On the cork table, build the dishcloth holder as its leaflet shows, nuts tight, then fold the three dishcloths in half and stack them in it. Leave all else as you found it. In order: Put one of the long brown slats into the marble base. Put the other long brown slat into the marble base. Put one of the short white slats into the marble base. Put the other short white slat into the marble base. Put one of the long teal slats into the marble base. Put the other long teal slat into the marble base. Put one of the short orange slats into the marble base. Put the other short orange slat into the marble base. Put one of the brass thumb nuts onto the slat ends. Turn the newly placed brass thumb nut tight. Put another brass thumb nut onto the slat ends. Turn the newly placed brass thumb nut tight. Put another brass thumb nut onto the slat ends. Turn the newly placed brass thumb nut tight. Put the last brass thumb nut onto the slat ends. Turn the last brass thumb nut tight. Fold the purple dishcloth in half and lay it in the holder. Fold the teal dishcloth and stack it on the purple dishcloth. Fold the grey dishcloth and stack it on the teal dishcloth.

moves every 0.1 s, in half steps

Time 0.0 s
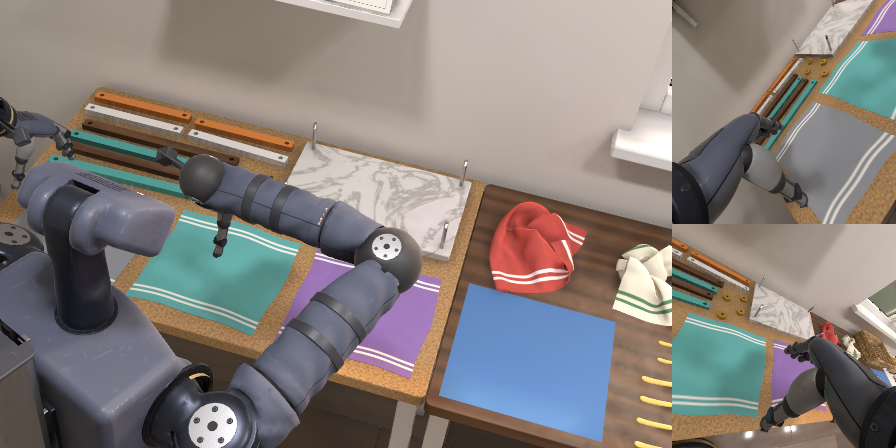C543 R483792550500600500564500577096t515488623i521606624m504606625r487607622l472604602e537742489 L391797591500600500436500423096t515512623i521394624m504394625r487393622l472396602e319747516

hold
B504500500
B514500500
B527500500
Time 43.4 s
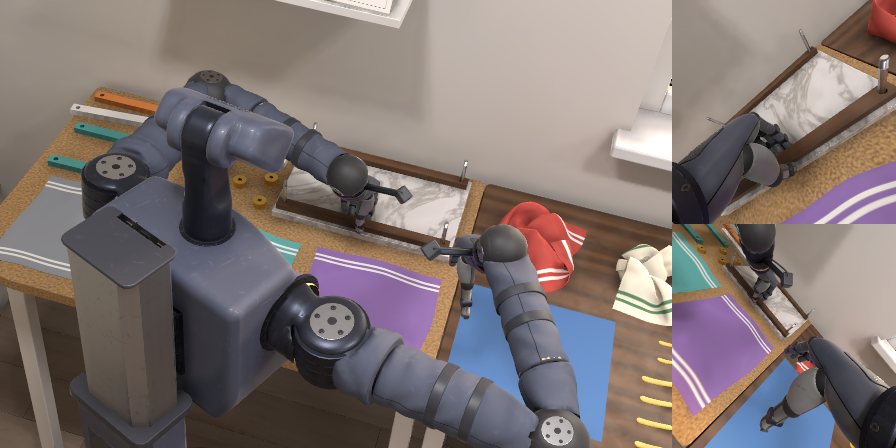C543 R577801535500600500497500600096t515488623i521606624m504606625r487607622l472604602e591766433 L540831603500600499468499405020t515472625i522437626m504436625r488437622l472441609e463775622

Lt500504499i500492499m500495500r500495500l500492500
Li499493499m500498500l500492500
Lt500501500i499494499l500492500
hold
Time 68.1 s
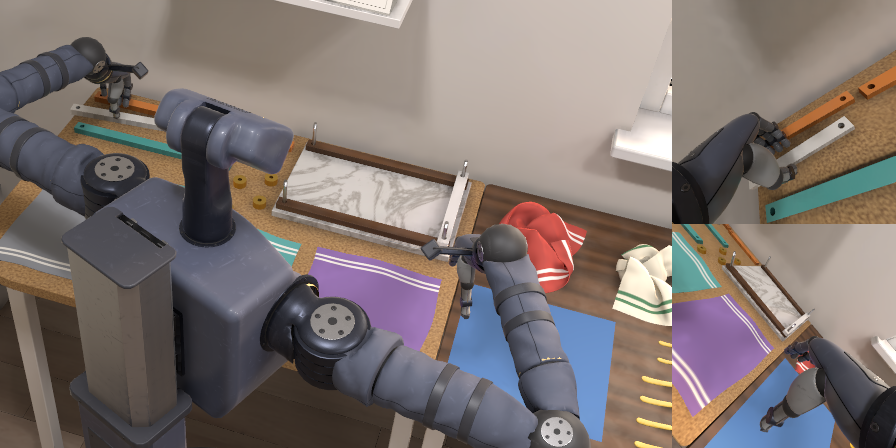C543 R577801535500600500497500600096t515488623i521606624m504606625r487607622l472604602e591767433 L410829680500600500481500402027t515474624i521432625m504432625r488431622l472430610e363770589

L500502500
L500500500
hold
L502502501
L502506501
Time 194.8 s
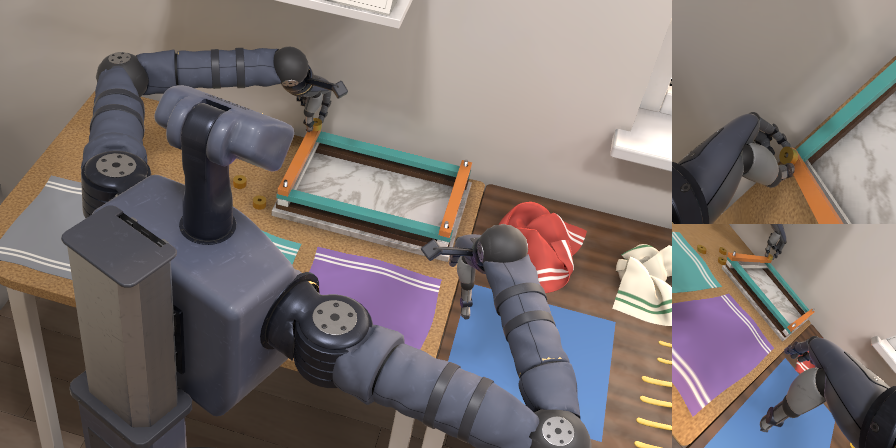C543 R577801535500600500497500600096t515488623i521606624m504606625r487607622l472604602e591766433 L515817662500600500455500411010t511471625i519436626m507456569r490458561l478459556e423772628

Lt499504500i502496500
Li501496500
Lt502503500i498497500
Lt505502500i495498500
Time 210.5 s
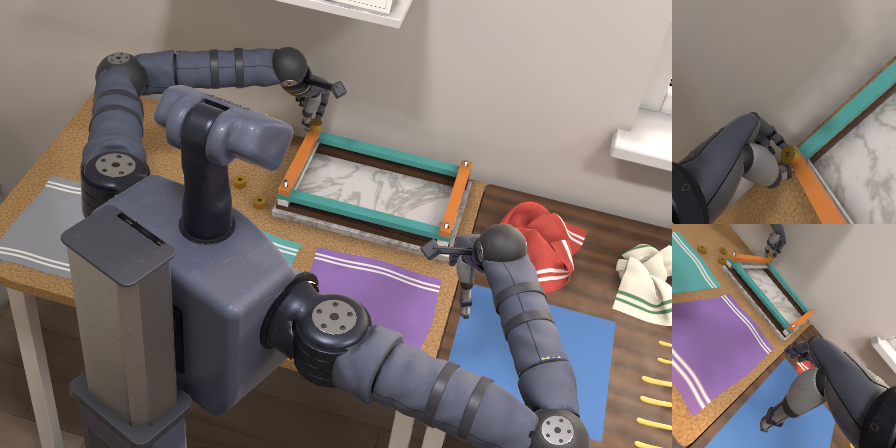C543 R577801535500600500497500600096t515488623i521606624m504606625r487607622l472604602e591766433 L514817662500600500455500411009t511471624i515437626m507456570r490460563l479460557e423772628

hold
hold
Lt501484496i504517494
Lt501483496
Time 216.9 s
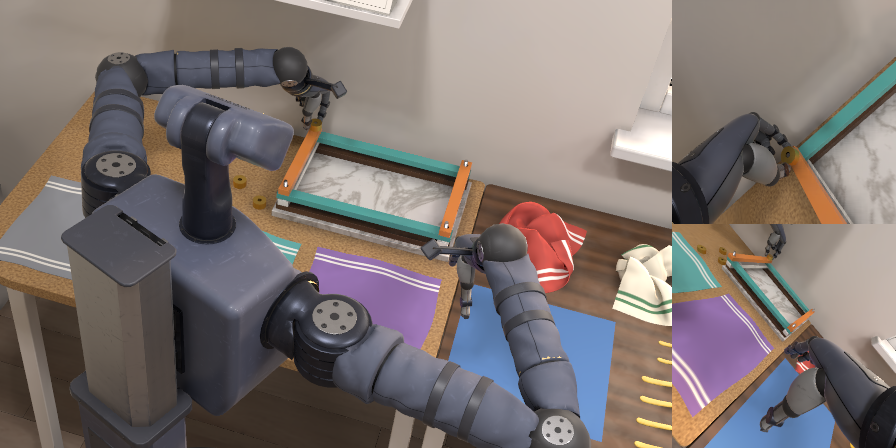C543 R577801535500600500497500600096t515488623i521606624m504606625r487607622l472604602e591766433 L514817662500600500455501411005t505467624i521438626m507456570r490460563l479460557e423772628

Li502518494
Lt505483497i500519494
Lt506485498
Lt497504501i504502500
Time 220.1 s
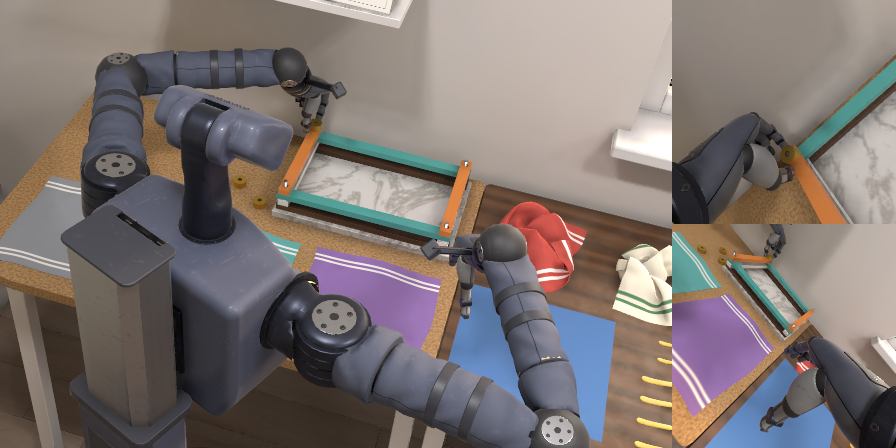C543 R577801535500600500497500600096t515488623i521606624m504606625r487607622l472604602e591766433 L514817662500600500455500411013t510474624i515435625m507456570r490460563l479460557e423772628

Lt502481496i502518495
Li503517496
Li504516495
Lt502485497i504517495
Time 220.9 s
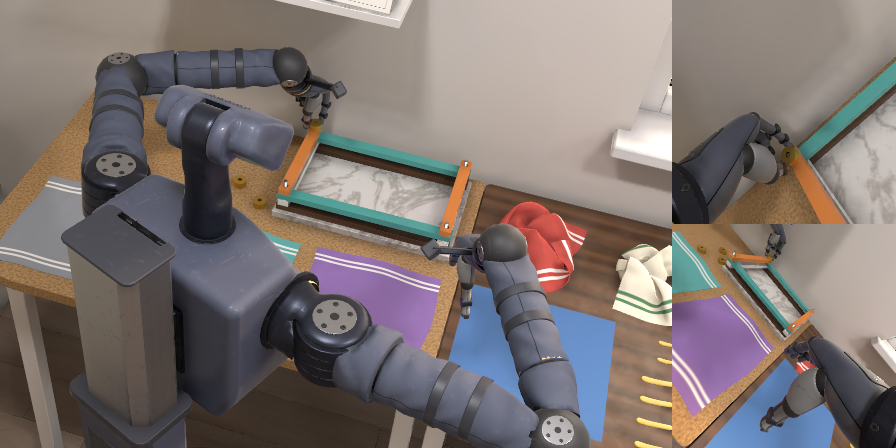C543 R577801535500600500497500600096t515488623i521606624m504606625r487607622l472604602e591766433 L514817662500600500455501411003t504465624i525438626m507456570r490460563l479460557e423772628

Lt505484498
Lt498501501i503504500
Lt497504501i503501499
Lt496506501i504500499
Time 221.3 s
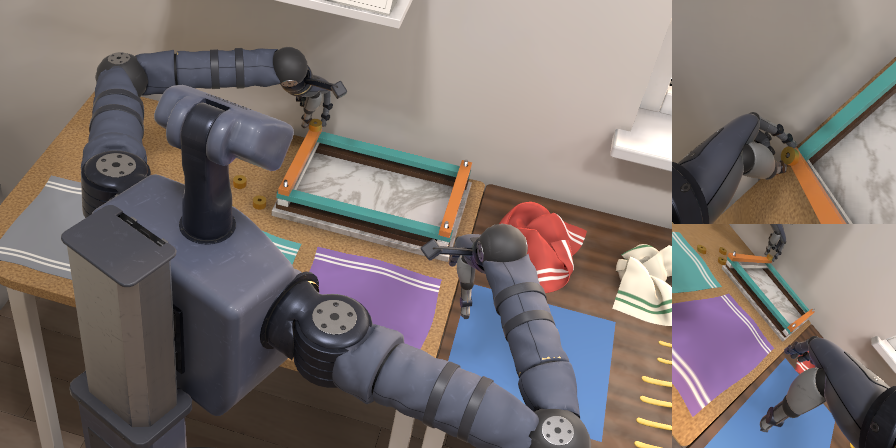C543 R577801535500600500497500600096t515488623i521606624m504606625r487607622l472604602e591766433 L515817662500600500455501411003t499465624i530440627m507456570r490460563l479460557e423772628

Lt499506500i501498499
Lt505507500i495494500
Lt512508500i489492500
Lt515508500i486494500
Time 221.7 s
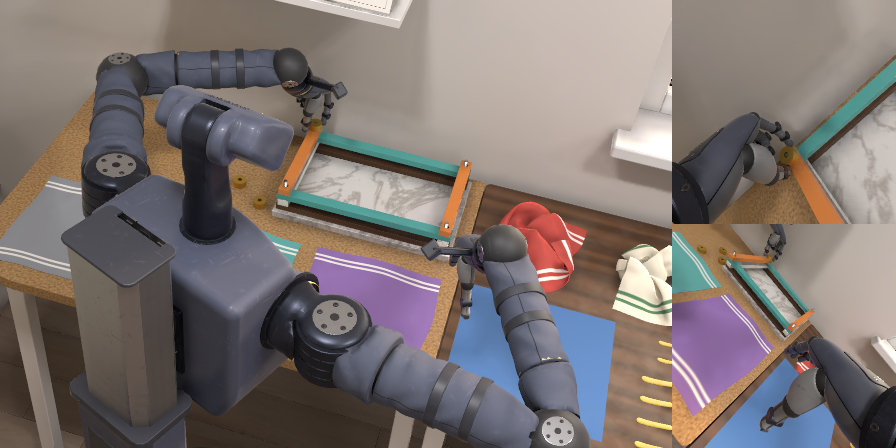C543 R577801535500600500497500600096t515488623i521606624m504606625r487607622l472604602e591766433 L515817662500600500455500411014t506473625i524433626m507456570r490460563l479460557e423772628

Lt512503500i489499500
L500500500t507494499i495508499
Lt506485497i499516496
Lt506480496i502518495
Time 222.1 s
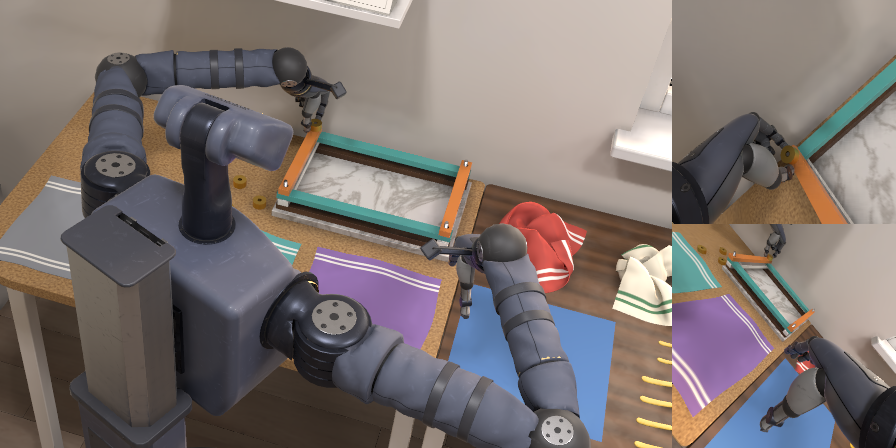C543 R577801535500600500497500600096t515488623i521606624m504606625r487607622l472604602e591766433 L514817662500600500455500411010t510471624i515436626m507456570r490460563l479460557e423772628

Lt502482496i503518495
hold
Lt502485496i504517495
Lt501484496
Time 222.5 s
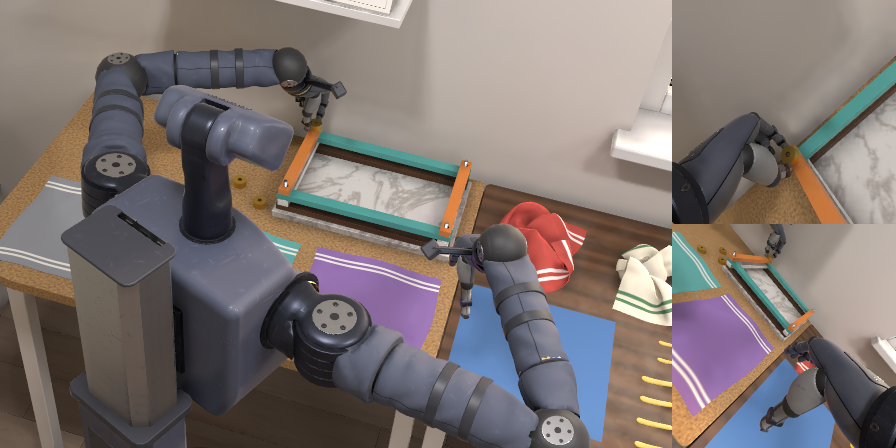C543 R577801535500600500497500600096t515488623i521606624m504606625r487607622l472604602e591766433 L514817662500600500455500411007t508469624i518437626m507456570r490460563l479460557e423772628

Li504518494
Lt502483497i503518494
Lt503483497i502519494
Lt504483498
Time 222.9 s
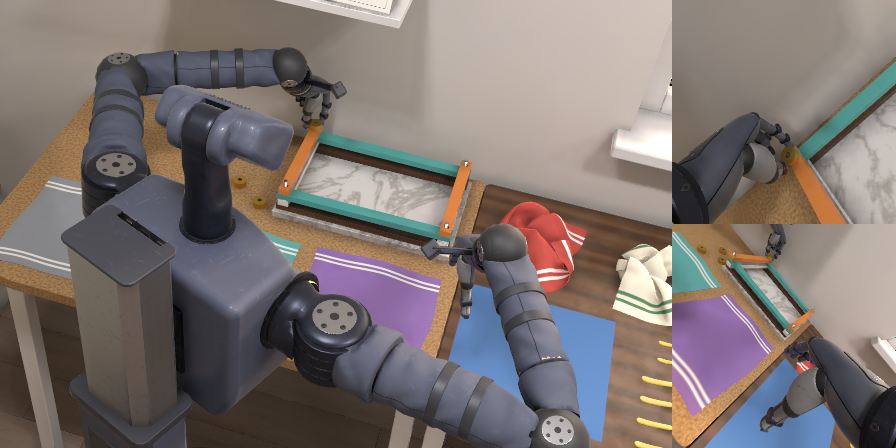C543 R577801535500600500497500600096t515488623i521606624m504606625r487607622l472604602e591766433 L514817662500600501455501411001t503464623i526439626m507456570r490460563l479460557e423772628

Li497519494
Lt498503501i503502499
Lt496508502i505500500
Lt497510502i503498500
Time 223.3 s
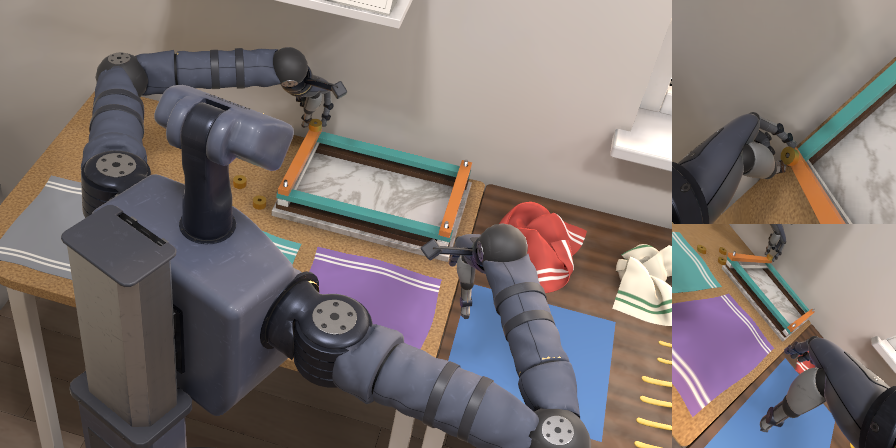C543 R577801535500600500497500600096t515488623i521606624m504606625r487607622l472604602e591766433 L515817662500600500455500411003t498466624i531440626m507456570r490460563l479460557e423772628

Lt503509501i498496500
Lt509508500i491493500
Lt514508500i486493500
Lt513505499i487496499
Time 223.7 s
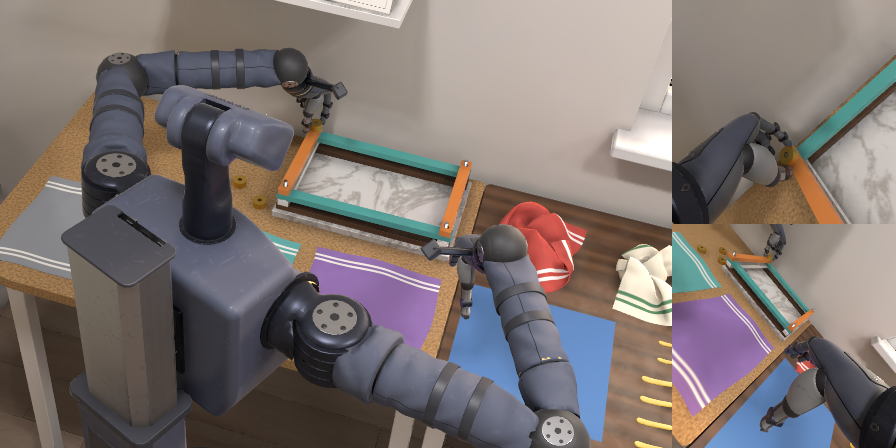C543 R577801535500600500497500600096t515488623i521606624m504606625r487607622l472604602e591766433 L515817662500600500455500411015t508475625i520433626m507456570r490460563l479460557e423772628

Lt509498499i493503499
Lt507488498i499513498
Lt506481496i501518496
Lt502481496i502518495
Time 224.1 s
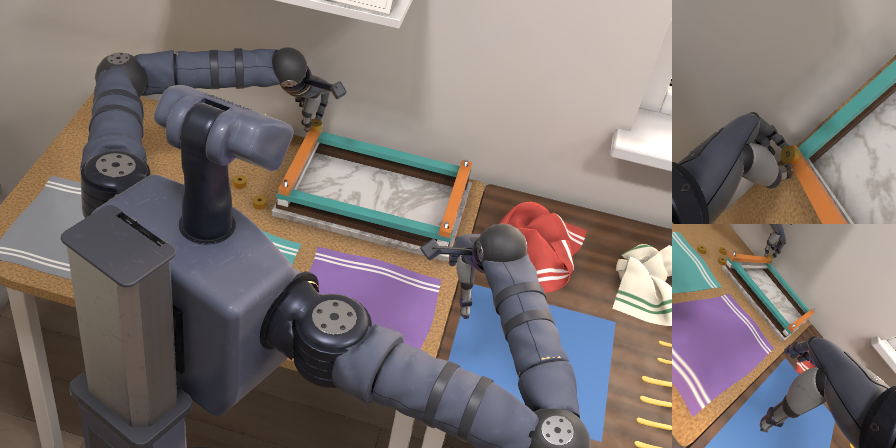C543 R577801535500600500497500600096t515488623i521606624m504606625r487607622l472604602e591766433 L514817662500600500455500411009t510470624i515437626m507456570r490460563l479460557e423772628

Li503517495
hold
Lt502485496i504517494
Lt502484496i504518494
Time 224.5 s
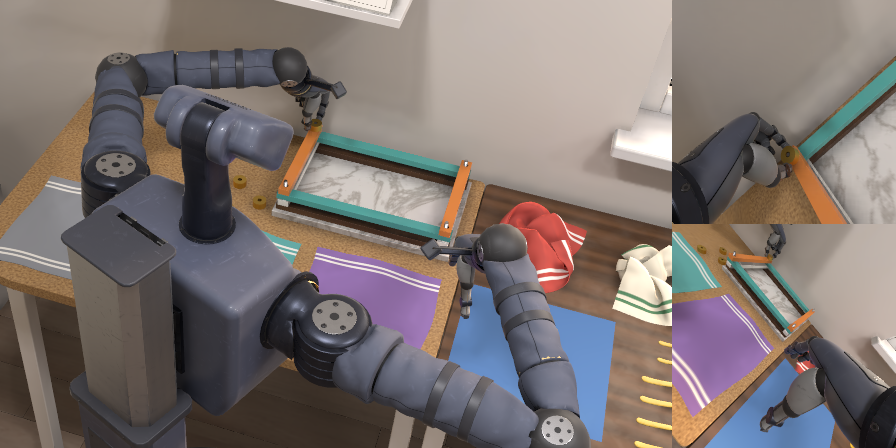C543 R577801535500600500497500600096t515488623i521606624m504606625r487607622l472604602e591766433 L514817662500600500455500411007t508469624i518437626m507456570r490460563l479460557e423772628

Lt502483497
Lt502482497i502518494
Lt504483498i501519495
Lt505484498
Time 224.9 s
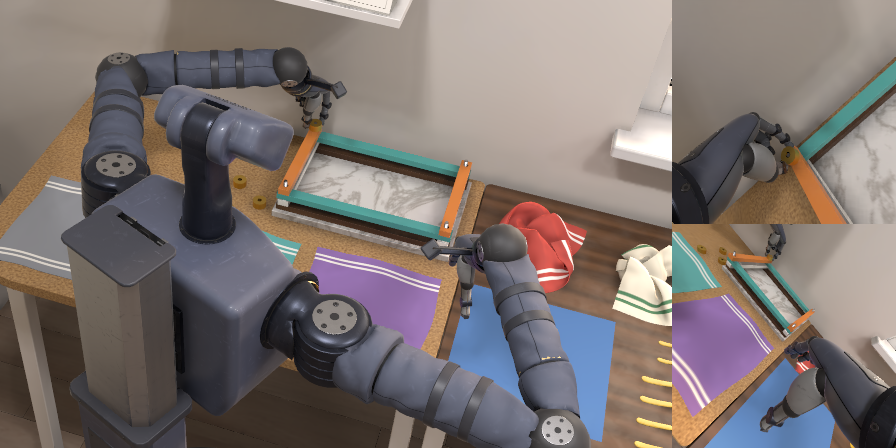C543 R577801535500600500497500600096t515488623i521606624m504606625r487607622l472604602e591766433 L514817662500600501455501411001t502463624i527439627m507456570r490460563l479460557e423772628

Lt498501501i504504500
Lt496505501i503500499
Lt496506501i503499499
Lt500507500i500497499
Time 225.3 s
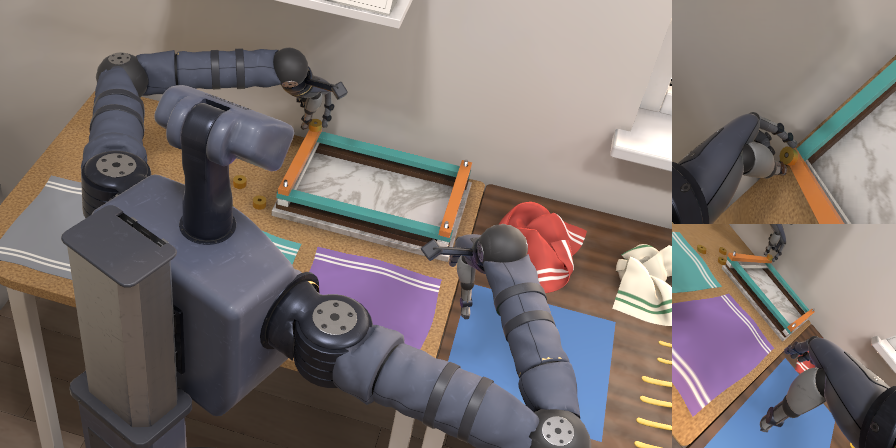C543 R577801535500600500497500600096t515488623i521606624m504606625r487607622l472604602e591766433 L515817662500600500455500411005t498468625i531440626m507456570r490460563l479460557e423772628

Lt507508500i494494500
Lt513508500i488492500
Lt515507500i486494500
Lt510501499i490500499
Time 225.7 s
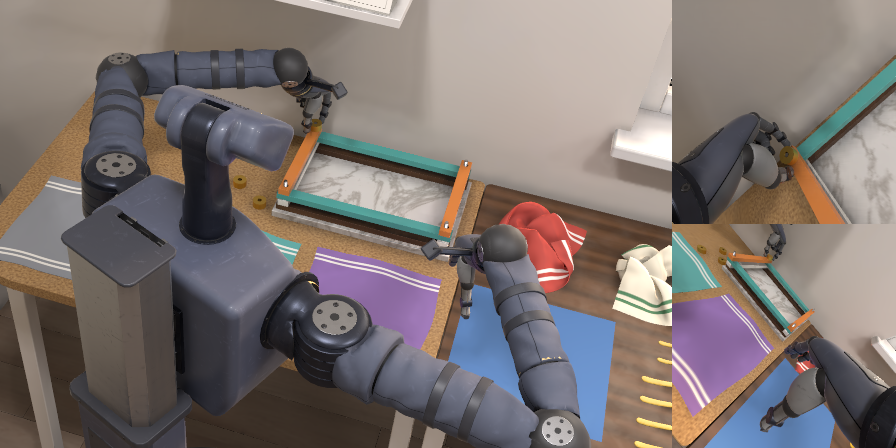C543 R577801535500600500497500600096t515488623i521606624m504606625r487607622l472604602e591766433 L515817662500600500455500411016t509475625i518432626m507456570r490460563l479460557e423772628

Lt507492498i496509498
Lt506484497i500517497
Lt506480496i502518496
Lt502483497i503517496
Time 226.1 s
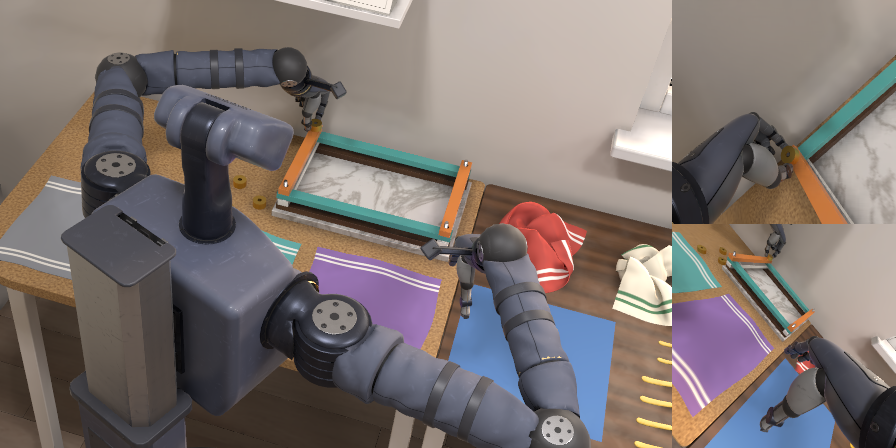C543 R577801535500600500497500600096t515488623i521606624m504606625r487607622l472604602e591766433 L514817662500600500455500411008t510470624i515437626m507456570r490460563l479460557e423772628

Li503516495
Lt502485496i504517494
Lt501484496
Lt501483496i504518494
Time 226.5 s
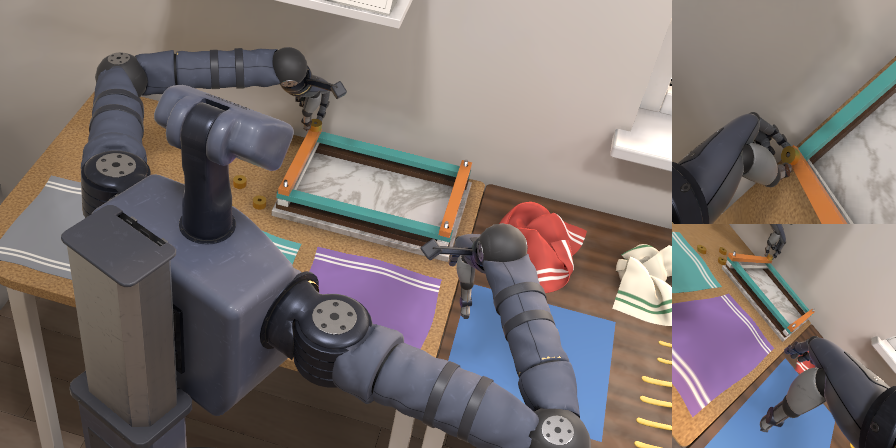C543 R577801535500600500497500600096t515488623i521606624m504606625r487607622l472604602e591766433 L514817662500600500455500411007t507468624i519437626m507456570r490460563l479460557e423772628

Lt502483497
Lt503482497i502518494
Lt504483498i499519495
hold
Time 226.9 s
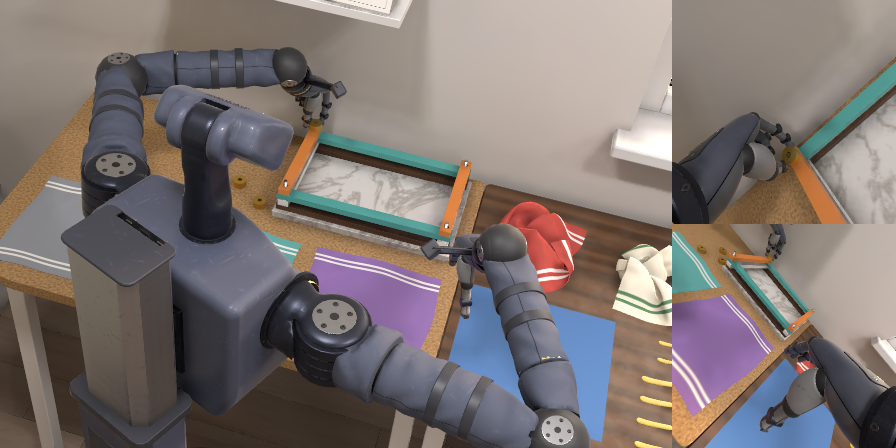C543 R577801535500600500497500600096t515488623i521606624m504606625r487607622l472604602e591766433 L514817663500600501455501411000t503462624i526439627m507456570r490460563l479460557e423772628

Lt496504501i503502500
Lt495506500i506500499
Lt497507501i504499499
Lt503509500i497496499
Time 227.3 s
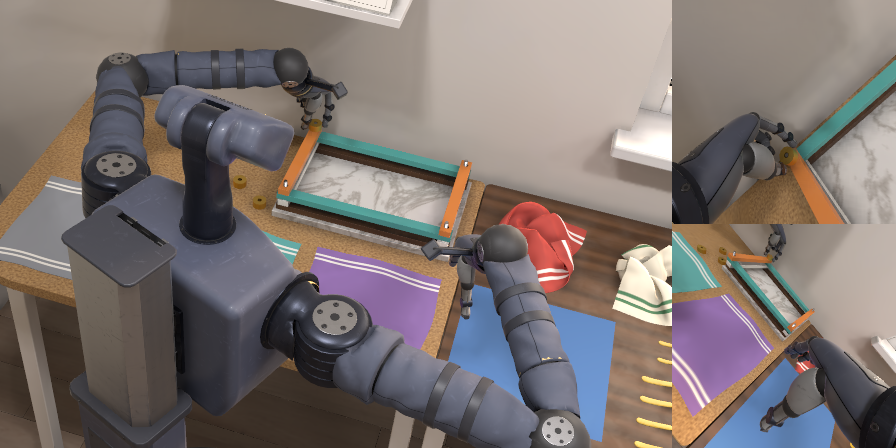C543 R577801535500600500497500600096t515488623i521606624m504606625r487607622l472604602e591766433 L515817662500600500455500411006t498468625i531439626m507456570r490460563l479460557e423772628

Lt510509500i490493500
Lt515508500i486493500
Lt512504500i488497500
L500500500t508495499i494505499
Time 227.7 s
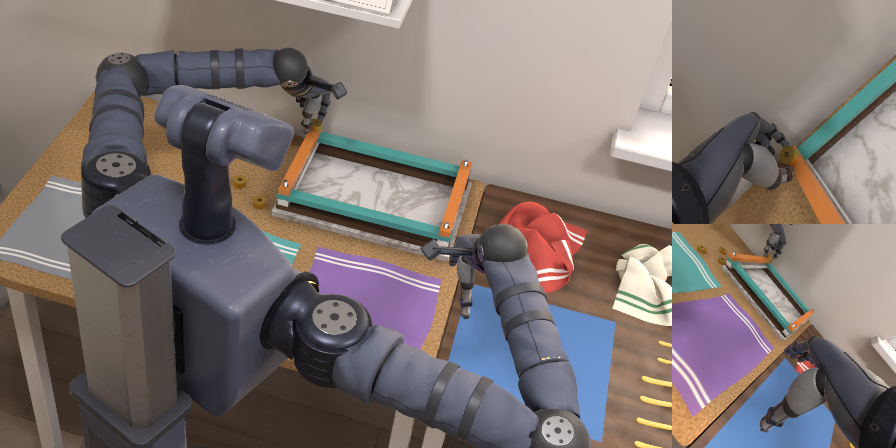C543 R577801535500600500497500600096t515488623i521606624m504606625r487607622l472604602e591766433 L514817662500600500455500411016t510475625i516432626m507456570r490460563l479460557e423772628

Lt506486497i499514497
Lt506481496i502519496
Lt502482496i502518495
Li503517495
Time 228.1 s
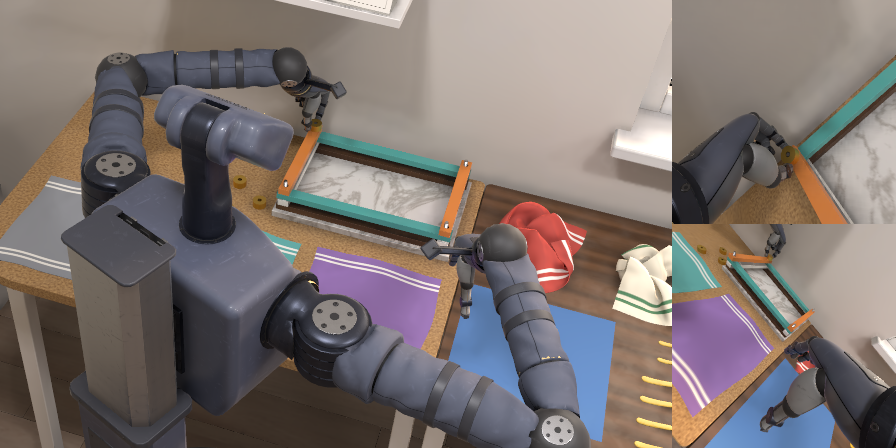C543 R577801535500600500497500600096t515488623i521606624m504606625r487607622l472604602e591766433 L514817662500600500455500411009t509470624i515437626m507456570r490460563l479460557e423772628

Lt502485496
Lt502484496i505517494
Lt501483496
Lt501482497i504518494
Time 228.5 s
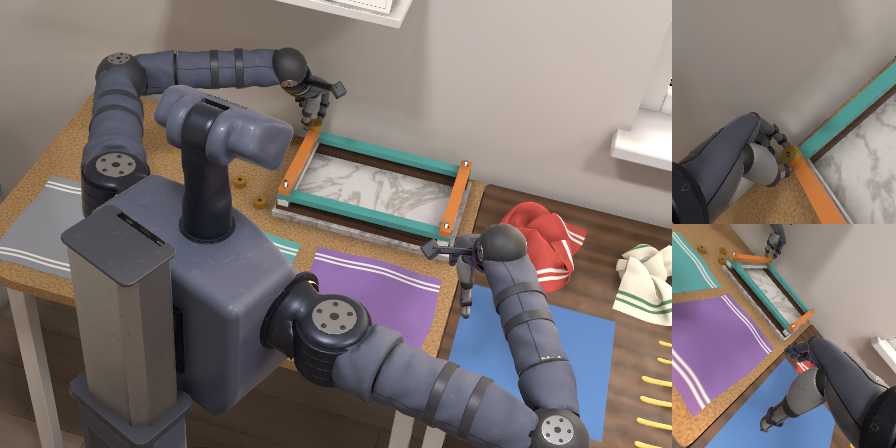C543 R577801535500600500497500600096t515488623i521606624m504606625r487607622l472604602e591766433 L514817662500600500455500411007t508468624i520437626m507456570r490460563l479460557e423772628

Lt501482497i502519494
Lt502482497
Li499520494
Lt496501500i504504499
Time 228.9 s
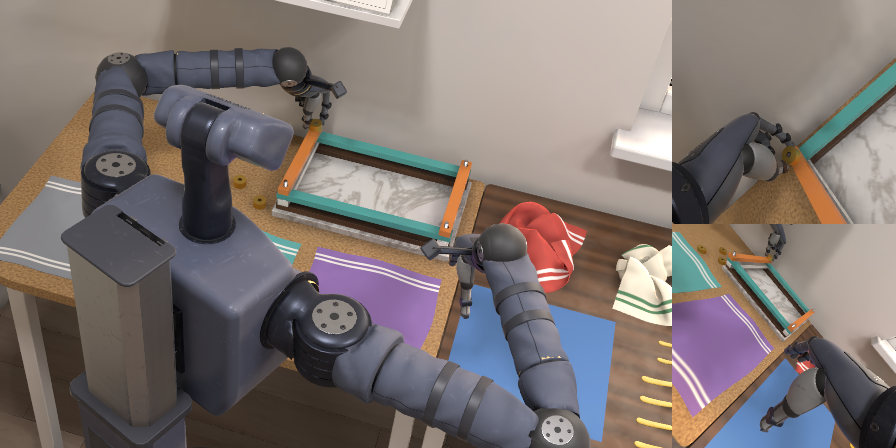C543 R577801535500600500497500600096t515488623i521606624m504606625r487607622l472604602e591766433 L514817663500600501456501410001t504464624i528439627m507456570r490460563l479460557e423772628

Lt494504500i505502499
Lt494505500i503500499
Lt500507501i499497500
Lt507508500i492493500
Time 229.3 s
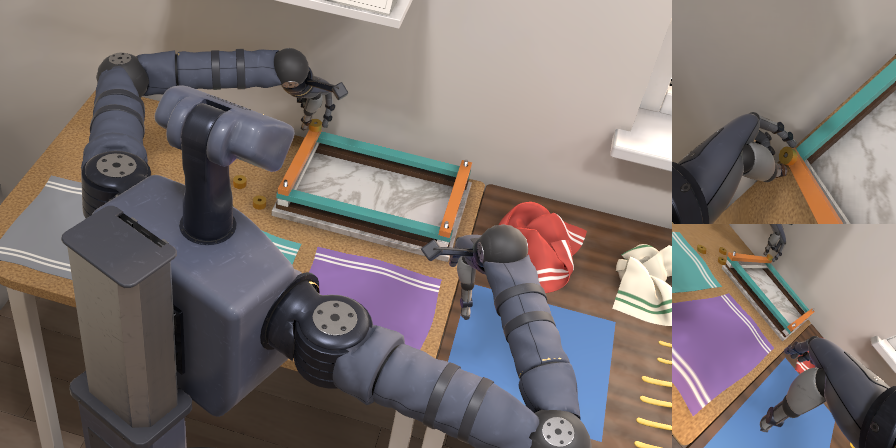C543 R577801535500600500497500600096t515488623i521606624m504606625r487607622l472604602e591766433 L515817661500600500455500411008t499470625i530438626m507456570r490460563l479460557e423772628

Lt514508500i487492500
Lt514506500i486495500
Lt510499500i492502500
Lt507490498i497511498
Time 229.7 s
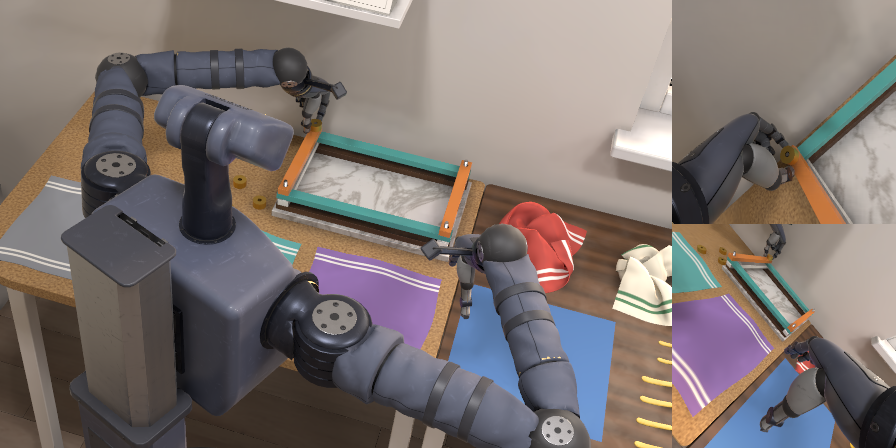C543 R577801535500600500497500600096t515488623i521606624m504606625r487607622l472604602e591766433 L514817662500600500455500411016t510475624i516433626m507456570r490460563l479460557e423772628

Lt506482497i501518496
Lt502481496i502519495
Li503518495
Lt502484496
Lt502484496i504518494
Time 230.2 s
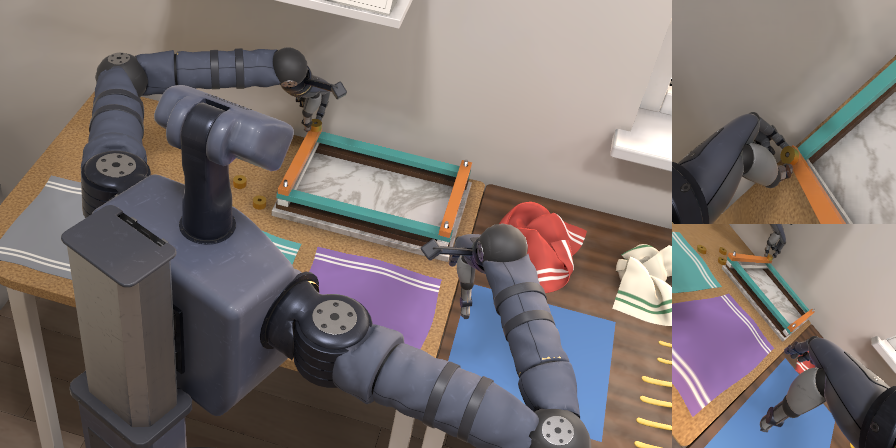C543 R577801535500600500497500600096t515488623i521606624m504606625r487607622l472604602e591766433 L514817662500600500455500411009t509470624i516436626m507456570r490460563l479460557e423772628

Lt502483496i505518494
Lt502482496i505519494
Lt502482497
Lt503485498i500519495
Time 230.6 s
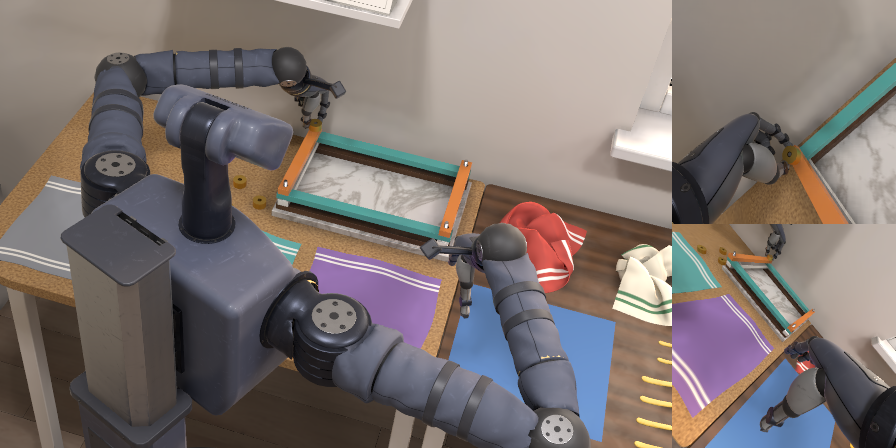C543 R577801535500600500496500600096t515488623i521606624m504606625r487607622l472604602e591766433 L514817663500600501455501410001t505464623i524438626m507456570r490460563l479460557e422772628

Lt504485498
Lt496502501i504504500
Lt494505501i505502499
Lt493506500i506501499
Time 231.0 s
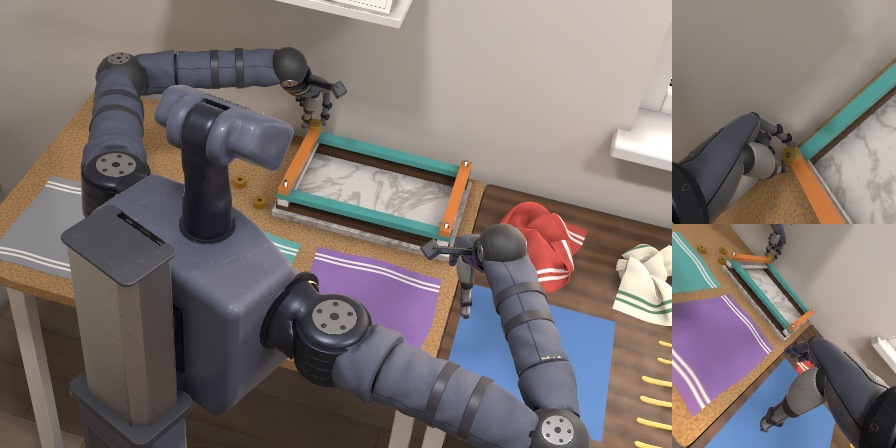C543 R577801535500600500497500600096t515488623i521606624m504606625r487607622l472604602e591766433 L515817662500600500455501411004t500466625i530439627m507456570r490460563l479460557e423772628

Lt498506500i502499499
Lt505507500i496495500
Lt512508500i489492500
Lt515507500i486494500
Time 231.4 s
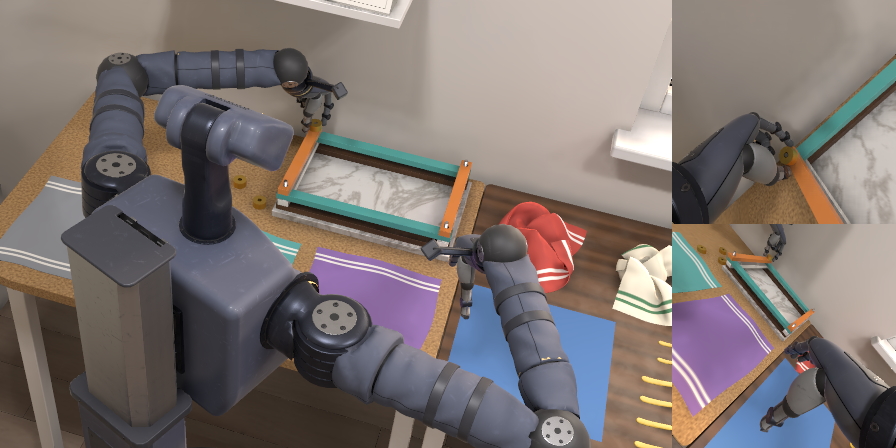C543 R577801535500600500497500600096t515488623i521606624m504606625r487607622l472604602e591766433 L515817662500600500455500411014t506474625i524434626m507456570r490460563l479460557e423772628

L499500502t512502499i489499499
L500500500t508494499i495507499
Lt506485498i500515497
Lt506480496i502518495
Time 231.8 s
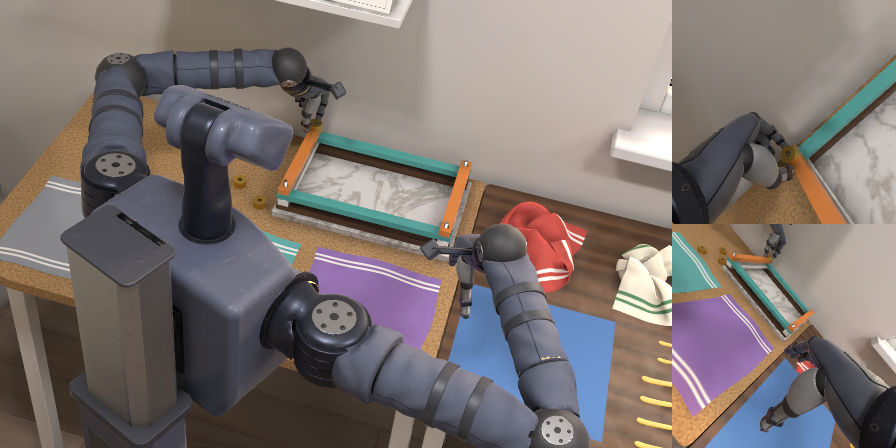C543 R577801535500600500497500600096t515488623i521606624m504606625r487607622l472604602e591766433 L514817662500600500455500411011t510472624i516435626m507456570r490460563l479460557e422772628

Lt502482496i503518495
Lt502484496
Lt501484496i503518495
Lt501483496i503518494
Lt501482496i503519494
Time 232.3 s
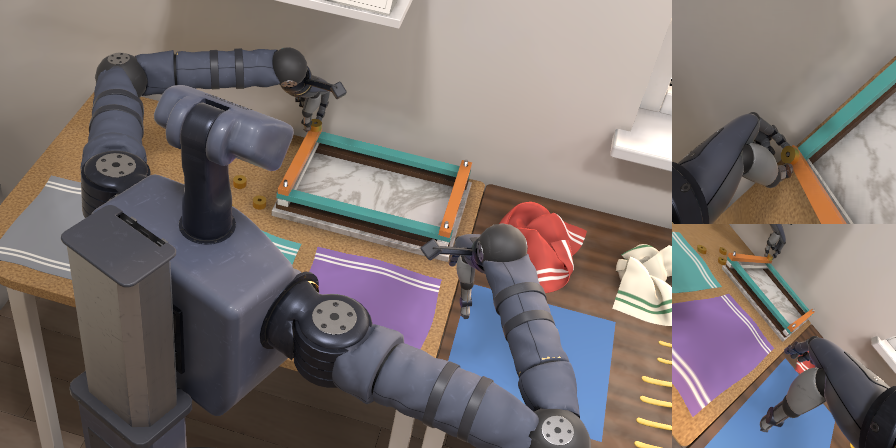C543 R577801535500600500497500600096t515488623i521606624m504606625r487607622l472604602e591766433 L514817662500600500455500411009t509470624i518436626m507456570r490460563l479460557e423772628

Lt501481496i503519494
Lt503485498i502519495
Lt504486498
Lt504486498i499519494
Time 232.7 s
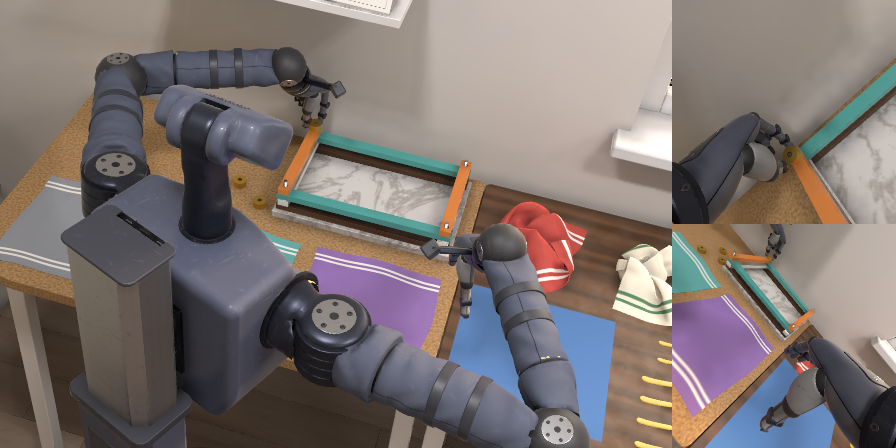C543 R577801535500600500497500600096t515488623i521606624m504606625r487607622l472604602e591766433 L514817663500600501456501410000t505463624i525439627m507456570r490460563l479460557e422772628

Lt495504501i504503499
Lt493506501i506501499
Lt494507500i504499499
Lt501508500i498497499
